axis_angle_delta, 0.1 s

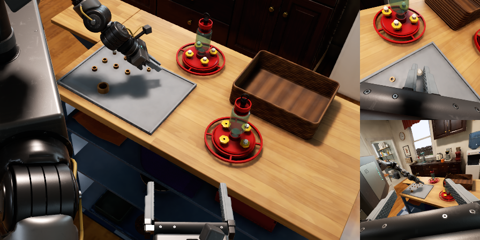R 300 -304 1377, 30 95 -7, 95 -30 -1, 110. L 505 458 964, 70 -9 -71, -13 -99 0, 14. Camera 117 -651 1985, 28 61 -74, 94 -33 7

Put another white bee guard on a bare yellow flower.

right position: 0.1 0.0 0.0
left position: 2.9 -5.5 0.4; rotation: 0.00 0.00 -1.00 12.0; gripper: 0.0
